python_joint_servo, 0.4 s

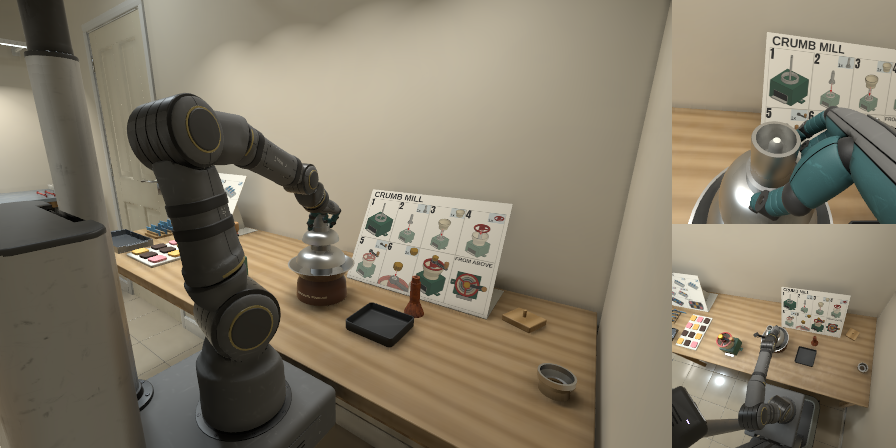R joints 15 -17 32 128 12 18 48, 455 162 1066, 24 53 -81, 90 -43 -1, 33, tips 12 8 105, 12 68 105, 5 38 53. Torso joints 522. Base. Camera -211 -391 1301, 77 58 -26, 60 -80 -1
arm.servo_j([0.263, -0.295, 0.556, 2.226, 0.209, 0.315, 0.831])
arm.gripper.move(0.033)
arm.move_thumb(0.012, 0.008, 0.105)
arm.move_index(0.012, 0.068, 0.105)
arm.move_middle(0.005, 0.038, 0.053)
torso.move(0.522)
base.move(0.000, 0.000, 0.000)

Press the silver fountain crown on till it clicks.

arm.gripper.move(0.037)
arm.move_thumb(0.012, 0.005, 0.105)
arm.move_index(0.012, 0.074, 0.105)
arm.move_middle(0.005, 0.037, 0.061)
